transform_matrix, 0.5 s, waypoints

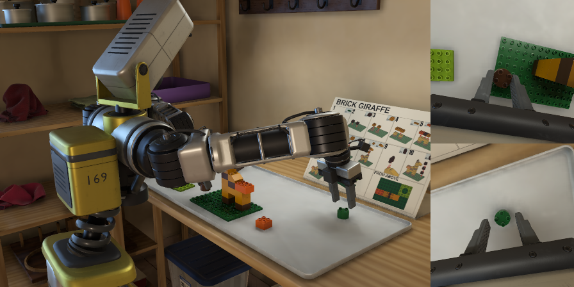R 558 -221 55, 24 -1 -97, -1 -100 0, 46. L 323 121 56, 34 2 -94, 5 -100 0, 30. Base. Camera -346 -1005 549, 52 81 -27, 84 -54 -3
right matrix: 0.970 -0.007 0.242 0.558 -0.006 -1.000 -0.007 -0.221 0.242 0.005 -0.970 0.055; gripper: 0.046
left matrix: 0.938 0.051 0.342 0.323 0.047 -0.999 0.018 0.121 0.343 0.000 -0.939 0.056; gripper: 0.030
base: 0.000 0.000 0.000

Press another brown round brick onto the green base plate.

right matrix: 0.970 -0.007 0.242 0.558 -0.006 -1.000 -0.006 -0.221 0.242 0.004 -0.970 0.055
left matrix: 0.896 0.306 0.323 0.306 0.288 -0.952 0.103 0.102 0.339 0.000 -0.941 0.042; gripper: 0.020
